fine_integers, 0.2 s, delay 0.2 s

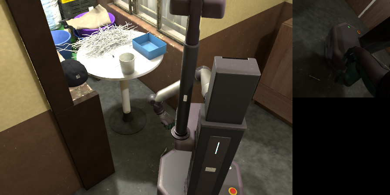R 284 222 349, 1 0 -100, -47 -88 0, 18, tips 17 24 106, 17 70 108, 6 44 74, -10 40 66, -22 39 60. Camera -778 197 1629, 72 12 -69, 14 -99 -2
28390,22237,34907,30495,-7540,85,1816,1706,2399,10649,1678,7045,10779,628,4386,7442,-964,4014,6597,-2160,3878,5976

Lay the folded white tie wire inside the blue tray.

28409,22260,30654,30498,-7542,83,1829,1697,2394,10641,1659,7048,10772,627,4395,7443,-976,4005,6538,-2144,3872,5954
